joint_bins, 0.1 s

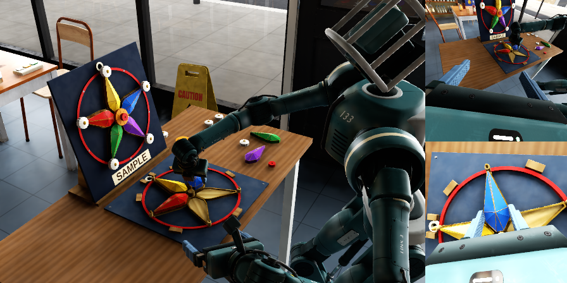R joints 72 3 -82 47 -126 107 141, 555 -130 39, -7 -49 -87, -99 14 1, 52. L joints 5 63 28 91 -59 85 -64, 437 421 289, 50 -79 -36, -87 -48 -13, 110. Torso joints 362. Base. Camera 361 1120 975, 9 -84 -53, -100 -10 -1

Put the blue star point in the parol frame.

127 128 128 128 128 127 128 112 128 128 128 128 128 128 128 255 128 128 128 128
